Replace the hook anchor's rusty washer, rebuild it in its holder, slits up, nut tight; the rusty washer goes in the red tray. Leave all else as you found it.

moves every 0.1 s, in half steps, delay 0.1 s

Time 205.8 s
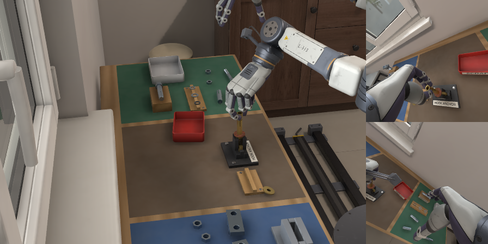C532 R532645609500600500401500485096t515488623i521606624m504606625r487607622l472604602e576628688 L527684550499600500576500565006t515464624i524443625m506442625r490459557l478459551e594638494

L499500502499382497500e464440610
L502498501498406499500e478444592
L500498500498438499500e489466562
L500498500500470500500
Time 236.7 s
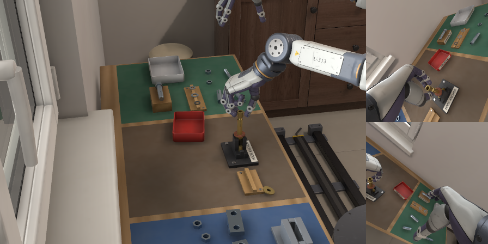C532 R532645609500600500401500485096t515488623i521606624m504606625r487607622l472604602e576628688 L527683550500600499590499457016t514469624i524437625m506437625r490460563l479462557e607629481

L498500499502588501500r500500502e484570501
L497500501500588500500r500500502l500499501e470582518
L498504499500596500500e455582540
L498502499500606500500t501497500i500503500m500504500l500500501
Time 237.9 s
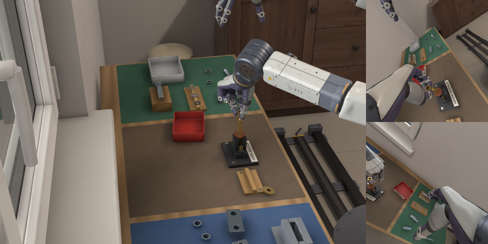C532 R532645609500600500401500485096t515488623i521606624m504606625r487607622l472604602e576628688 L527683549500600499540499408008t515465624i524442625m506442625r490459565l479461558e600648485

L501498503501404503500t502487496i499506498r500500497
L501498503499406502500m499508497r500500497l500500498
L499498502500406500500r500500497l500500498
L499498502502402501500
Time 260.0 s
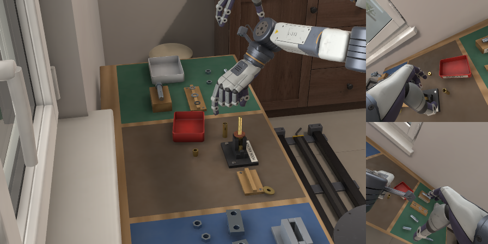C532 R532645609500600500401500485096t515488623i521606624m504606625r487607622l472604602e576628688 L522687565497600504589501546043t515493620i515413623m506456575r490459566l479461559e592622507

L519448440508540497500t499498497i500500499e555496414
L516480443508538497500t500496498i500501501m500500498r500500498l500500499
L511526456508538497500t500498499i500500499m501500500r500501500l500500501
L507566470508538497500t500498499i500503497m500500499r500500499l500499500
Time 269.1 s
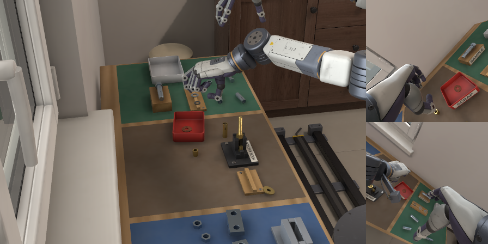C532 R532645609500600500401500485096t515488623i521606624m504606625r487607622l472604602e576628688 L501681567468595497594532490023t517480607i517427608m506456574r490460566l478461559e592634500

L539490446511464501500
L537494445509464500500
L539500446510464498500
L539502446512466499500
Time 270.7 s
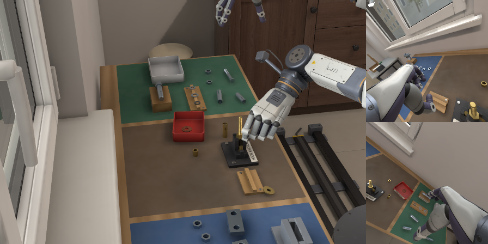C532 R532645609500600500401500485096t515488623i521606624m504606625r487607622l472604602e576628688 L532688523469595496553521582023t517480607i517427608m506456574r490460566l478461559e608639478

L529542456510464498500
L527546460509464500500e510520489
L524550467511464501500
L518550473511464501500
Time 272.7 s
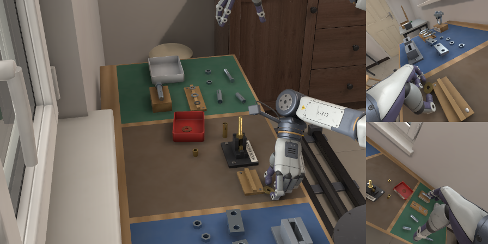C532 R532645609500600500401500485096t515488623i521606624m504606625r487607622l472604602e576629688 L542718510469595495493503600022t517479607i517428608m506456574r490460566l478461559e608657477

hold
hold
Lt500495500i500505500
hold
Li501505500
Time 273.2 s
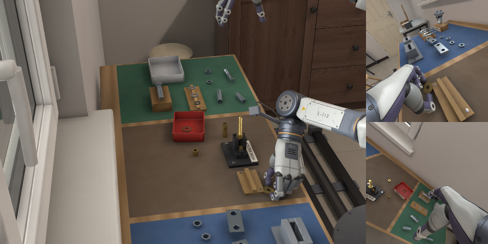C532 R532645609500600500401500485096t515488623i521606624m504606625r487607622l472604602e576629688 L542718510468595495493502600018t517476607i517430608m506456574r490460566l478461559e608657477

Li501505500
Lt501499500i501505500
Lt500498500i500505500
Lt500501499i500501499
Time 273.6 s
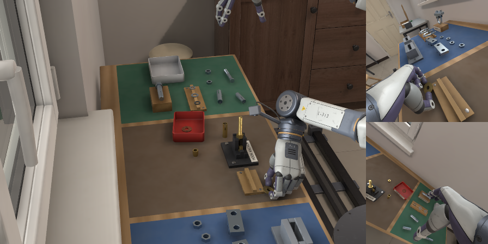C532 R532645609500600500401500485096t515488623i521606624m504606625r487607622l472604602e576629688 L542718510468595495493502600013t517474607i518435608m506456574r490460566l478461559e608657477

Lt500498498i500503498m500500498r500499498l500500499
Lt500497498m500500497r500500497l501500497
L500500500t500496499i500504499m500500497r500500497
Li501505499m500500497r500500497l501499497
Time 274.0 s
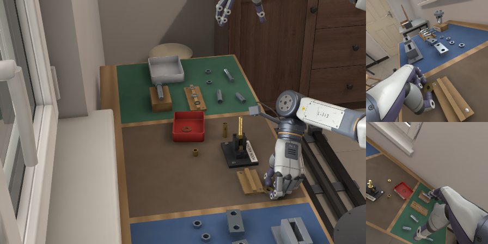C532 R532645609500600500401500485096t515488623i521606624m504606625r487607622l472604602e576629688 L542718510468595495493502600013t517473606i517435608m506456572r490460564l479461557e608657477

Li501505498m500500497r500500497
Lm500500497r500500497l500500498
L500498500498502499500m500500497r500500497l500500498
L499488502498504495500
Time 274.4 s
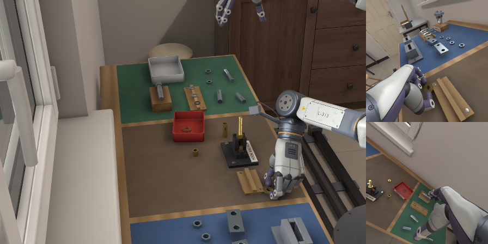C532 R532645609500600500401500485096t515488623i521606624m504606625r487607622l472604602e576629688 L542718510468595495493502600012t517473607i518435608m506456568r490460560l479460555e608657477

L495474506498508490500m500500497r500499498l500499498
L488456523499512488500e485472512
L483442543498512486500e470464527
L476430560498512486500m500499499r500498499l500499500e459458540
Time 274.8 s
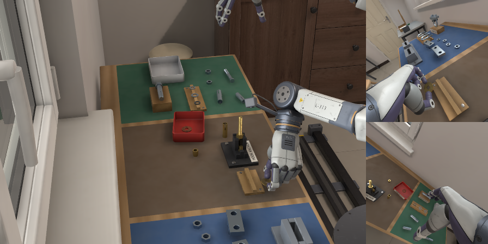C532 R532645609500600500401500485096t515488623i521606624m504606625r487607622l472604602e576629688 L541712513474597496500504600012t517473607i518435608m506456565r490459558l478460552e607654478

L472426571500512487500e454438555
L471426575500512487500e456414563
L471428575500512487500e461404572
L471428575500512487500e469402578
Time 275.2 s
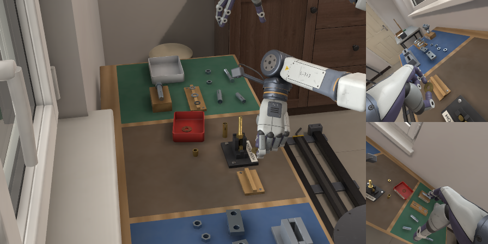C532 R532645609500600500401500485096t515488623i521606624m504606625r487607622l472604602e576629688 L536697527484599497508504600013t517473607i518435608m506455564r490457557l478459552e598642489

L471430575500512487500e476404587
L471432575502512487500e482416587
L471436570502512487500e487440579
L479452554502512487500e488470559
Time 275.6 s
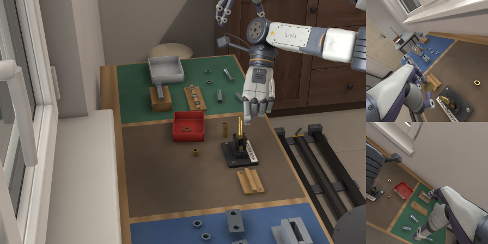C532 R532645609500600500401500485096t515488623i521606624m504606625r487607622l472604602e576629688 L530683543493600499517502599013t517473607i518435608m506455564r490457557l478459552e593622506

L484468539502512487500
L492482520
hold
hold
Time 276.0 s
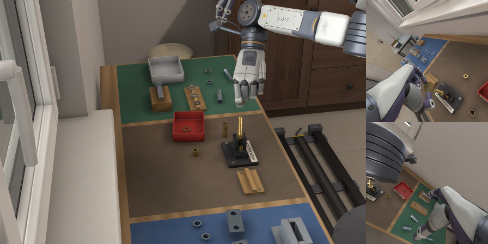C532 R532645609500600500401500485096t515488623i521606624m504606625r487607622l472604602e576629688 L528677550500600500523500597013t517473607i518435608m506455564r490457557l478459552e591618515

hold
L500516496
L503530495
L503542495
L502542496
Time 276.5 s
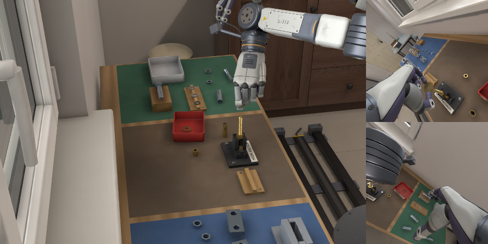C532 R532645609500600500401500485096t515488623i521606624m504606625r487607622l472604602e576629688 L528680549500600500523500597013t517473607i518435608m506455564r490457557l478459552e590620514

L500536500
L500526500
L500520500
L500514500
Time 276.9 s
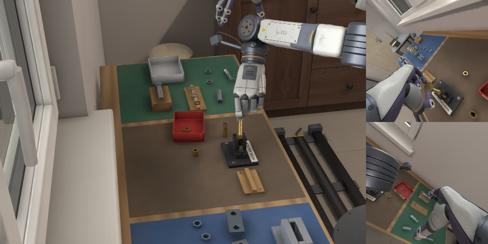C532 R532645609500600500401500485096t515488623i521606624m504606625r487607622l472604602e576629688 L528687549500600500523500597013t517473607i518435608m506455564r490457557l478459552e589623513

L500510500
L500512500
L500508500
hold
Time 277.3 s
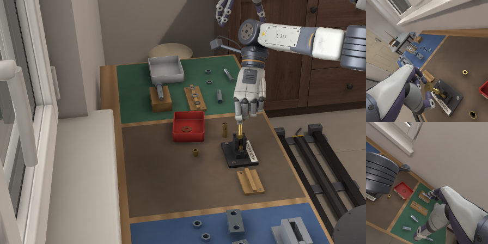C532 R532645609500600500401500485096t515488623i521606624m504606625r487607622l472604602e576629688 L528689549500600500523500597013t517473607i518435608m506455564r490457557l478459552e589625513

hold
L502506501503500508500e504494493
L502512501504500518500
L501518498506500523500
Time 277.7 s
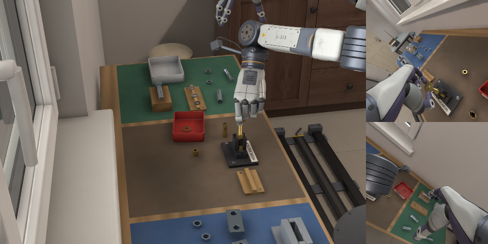C532 R532645609500600500401500485096t515488623i521606624m504606625r487607622l472604602e576629688 L528690549498600500523500597013t517473607i518435608m506455564r490457557l478459552e589625513

L501522498505500521500
L500528500503500513500
L500534500
L498534499
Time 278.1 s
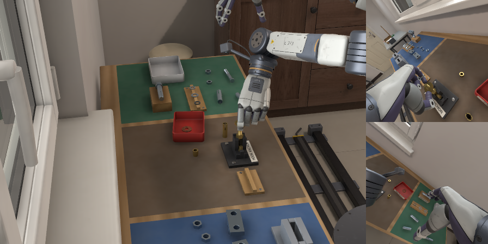C532 R532645609500600500401500485096t515488623i521606624m504606625r487607622l472604602e576629688 L528695549484599504523500597013t517473607i518435608m506455564r490457557l478459552e590626509

L500532500
L500522500
L500512500t499498499i501504498
L498504499t499499500i500501500
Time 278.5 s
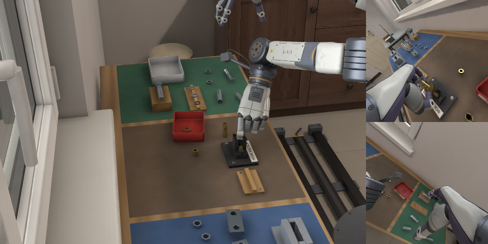C532 R532645609500600500401500485096t515488623i521606624m504606625r487607622l472604602e576629688 L528701549484599503523500597013t517473607i518435608m506455564r490457557l478459552e589629509

Lt500501500i500499500
Lt500504501i499497500
Lt500506500i499494500
Lt500504500i499494500m500501504r500501502l501502502
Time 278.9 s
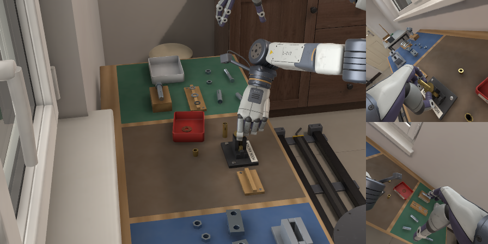C532 R532645609500600500401500485096t515488623i521606624m504606625r487607622l472604602e576629688 L528701549484599503523500597014t517474607i517434608m506455564r490457557l478459552e589630509

Lt500501499m500500506r500503504l500501504
Lm500500506r500503504
Lm500500506r500501506l500500503
Lm500501504r500499504
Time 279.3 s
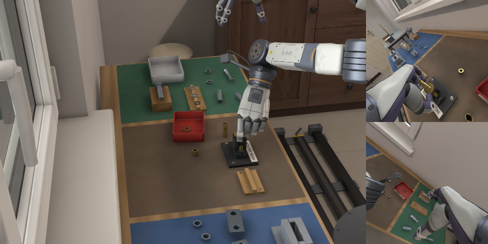C532 R532645609500600500401500485096t515488623i521606624m504606625r487607622l472604602e576629688 L528701549484599503523500597021t517478607i517428608m506456570r490460561l478460556e589630509

Lr500499503l500500502
Lm500500501r500500502
hold
Ll501501501
L500490500t499505500i499496499l501501501
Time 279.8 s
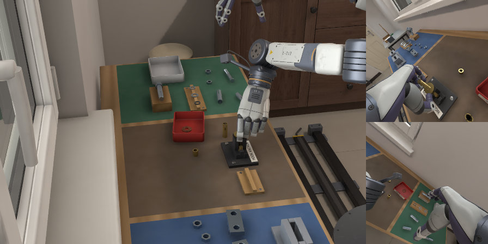C532 R532645609500600500401500485096t515488623i521606624m504606625r487607622l472604602e576629688 L528701549484599504523500597020t517478607i517428608m506456574r491460566l478460558e589630509

L500470500e507478499
L500444500500500496500e509464505
L499422502497500487500i500499500
L497418501495500479500
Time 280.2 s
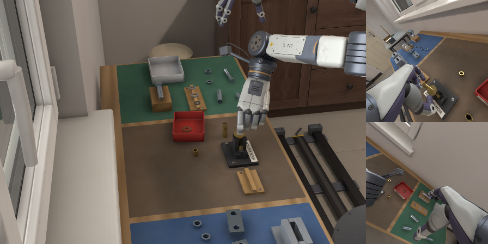C532 R532645609500600500401500485096t515488623i521606624m504606625r487607622l472604602e576629688 L528694549486599503523500597027t516482607i516424607m506456574r491460566l479461559e590626509

L496430503494500477500
L496454503496500482500
L497478501
L500496500499500497500
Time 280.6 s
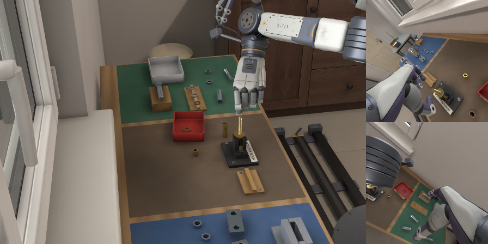C532 R532645609500600500401500485096t515488623i521606624m504606625r487607622l472604602e576629688 L527681549500600500523500597027t516482607i516424607m506456574r491460566l479461559e590621514

hold
hold
hold
Lt501502504i500496506m500500505
Lt502509513i501487515m499495523
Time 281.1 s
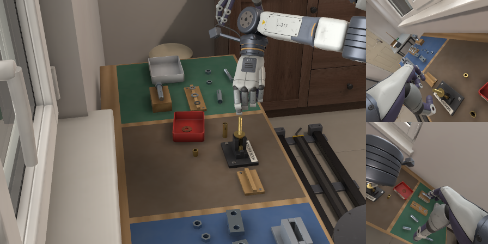C532 R532645609500600500401500485096t515488623i521606624m504606625r487607622l472604602e576629688 L528681549500600500523500597027t516482607i516424608m506456574r491460566l479461559e590620514

Lt501519516i503478516m498472543
Lt497524512i506478510m497449543
Lt499519504i505488503m501446526
Lt499511500i504496501m503467507
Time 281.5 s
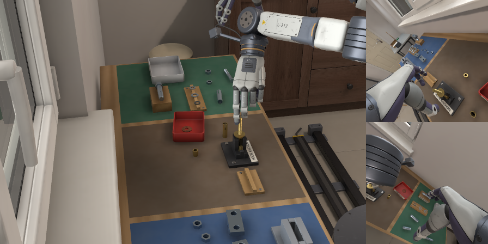C532 R532645609500600500401500485096t515488623i521606624m504606625r487607622l472604602e576629688 L528681549500600500523500597081t516505624i520398625m503420623r491460566l479461559e590620514

Lt500505499i503497499m502483500
Li502498499
L500498500500502500500t499495501i501504500m500507500
L498494504500508500500t500488501i500510500m500512500
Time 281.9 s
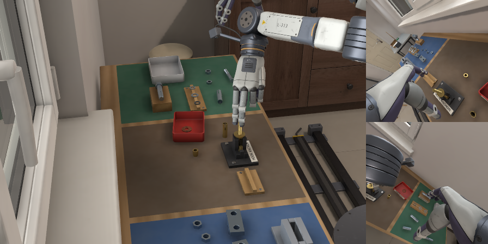C532 R532645609500600500401500485096t515488623i521606624m504606625r487607622l472604602e576629688 L528681549500600500523500597096t515512623i524398626m506394625r491460566l479461559e590620514

L497492510500514500500t500487501m500512500
L493492519500518500500t500488500i500505498m500512500
L490496529500520500500t500488500i500508499m500512500
L485500537500520500500t500488500i500511500m500512500
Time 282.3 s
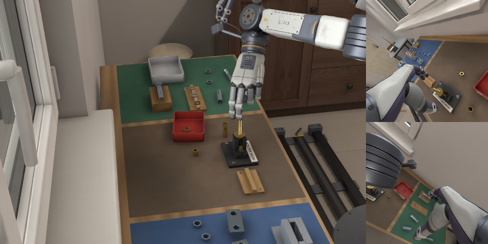C532 R532645609500600500401500485096t515488623i521606624m504606625r487607622l472604602e576629688 L527680552500600500533500594071t515496624i523408625m506411625r491460566l479461559e590620514

L485508542500520500500t500488500i500512500m500512500e491502527
L483514545500520500500t500489500i500512500m500512500e492502529
L483518545500520500500t500490500i500512500m500512500
L483522545500520500500t500491500i500511500m500505500
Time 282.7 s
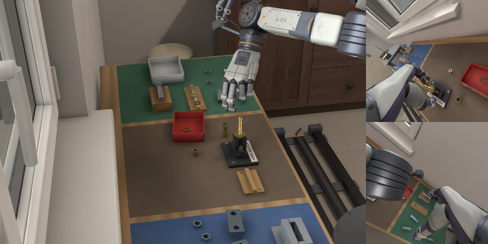C532 R532645609500600500401500485096t515488623i521606624m504606625r487607622l472604602e576629688 L523681560500600500546500589042t515482625i523424625m506427626r491460566l479461559e589620519

L484528544502520501500t500498500i500505500m500504500
L487536538502518501500t500497500i500503500
L489540530500518500500
L492540525500520500500t500493499i500504500m500504499r499500498l500500498
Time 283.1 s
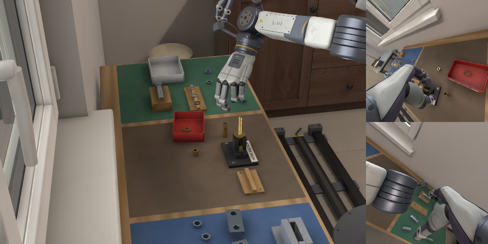C532 R532645609500600500401500485096t515488623i521606624m504606625r487607622l472604602e576629688 L520687569500600500557500582029t515476625i523432625m506432626r491460566l479461559e586624524

L494540517500520500500t500498500i500501500m500501500r499500500l500500501
L496536512500520500500m501499500l500500501
L497532505500520500500r500500501e500506491
L499522502502520501500i500499500m500499500
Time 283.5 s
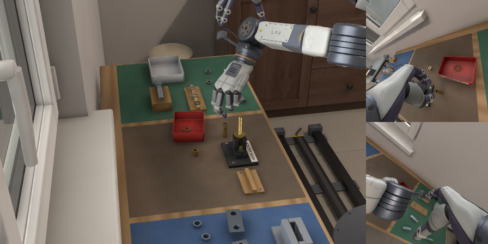C532 R532645609500600500401500485096t515488623i521606624m504606625r487607622l472604602e576629688 L519695572501600500569500573025t515473624i523433625m506433625r490460566l479461560e585628525

L500516500501518503500
hold
L500504500500504500500
hold
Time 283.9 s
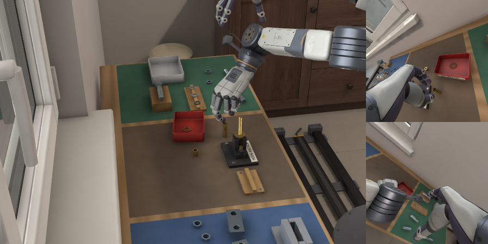C532 R532645609500600500401500485096t515488623i521606624m504606625r487607622l472604602e576629688 L519698572500600500576500566026t515474625i524433625m506433625r490460566l479461560e585628523

hold
hold
L499514502
L498528504t500496500i500505500m500505500
L498538504t500495499i500502499m500502499r500500499l500500499
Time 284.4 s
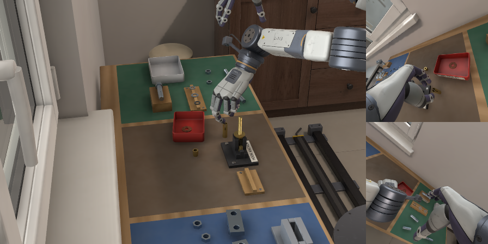C532 R532645609500600500401500485096t515488623i521606624m504606625r487607622l472604602e576629688 L519700572500600500576500565026t515474625i524433625m506433625r490460566l479461560e585629523

L499538502t500496500i500504500m500503500r500499500l501500500
L500530500t500496499m500501499r500500499
L500522500t500499500m500502500r500500501
L500510500t500497499i500501499r500500499
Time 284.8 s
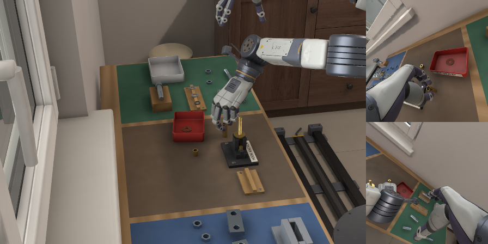C532 R532645609500600500401500485096t515488623i521606624m504606625r487607622l472604602e576629688 L519707573500600500576500565016t515468624i524437626m506436625r490460566l479461559e584633524

Lt500502501i500500499m500499501r500499500
Lt500501500i500499500m500500501r500500499
Lt500497501i500503501m500504501r500500501
L500500500i500503501m500505500r500501500
Lt500496500i500505500m500505499
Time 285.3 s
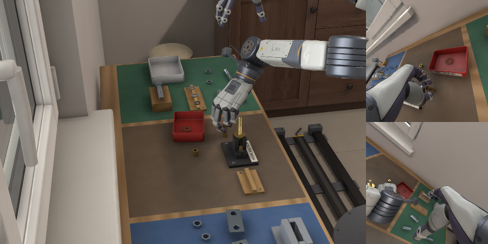C532 R532645609500600500401500485096t515488623i521606624m504606625r487607622l472604602e576629688 L519708573500600500576500565013t515467625i524439626m506439626r490460566l479461560e584634524

Lt500497499i500502499m500503499r500500499
Lt500492497i499504498m500505498r500499498l500500498
Lt501488496i499505498m500506498r500500497
Li499506499r500500497l500500497
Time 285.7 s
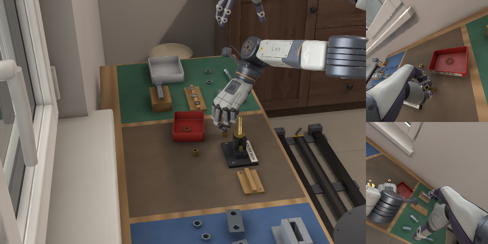C532 R532645609500600500401500485096t515488623i521606624m504606625r487607622l472604602e576629688 L519708573500600500576500565006t515464624i523441625m506443625r490460565l479461559e584634524

Lr500500497
Lt501491497i499506498r500500497l501499497
Lr500500497
L501488498r500500497l500499498
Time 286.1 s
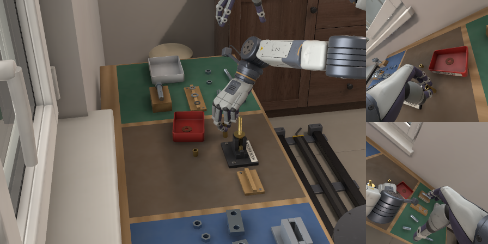C532 R532645609500600500401500485096t515488623i521606624m504606625r487607622l472604602e576629688 L519708573500600500576500565005t515463624i524442625m506444625r490460561l479460555e584634524

L502466496r500500497l500500498
L505438487e513458484
L510416471r500499498l500499498
L517404455
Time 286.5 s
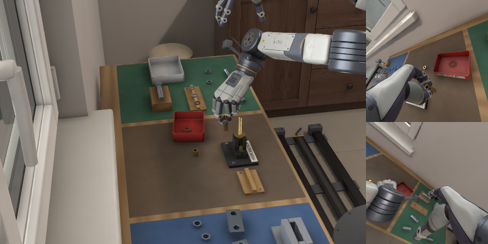C532 R532645609500600500401500485096t515488623i521606624m504606625r487607622l472604602e576629688 L519699571500600500576500565005t515463624i524442625m506444625r490460558l479460553e585630522

L521404441
L523412433r499499499l500499499e539450437
L525416430e544452437
L523430438e542462445
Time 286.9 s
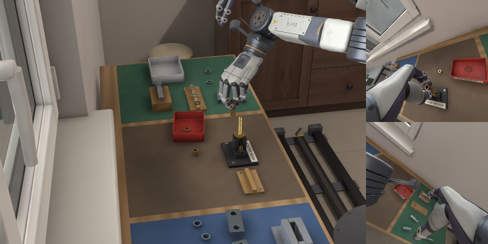C532 R532645609500600500401500485096t515488623i521606624m504606625r487607622l472604602e576629688 L524680559500600500576500565005t515463624i524442625m506444625r490459557l478458551e591620511

L518448451r500498499
L509470469
L503488486
hold
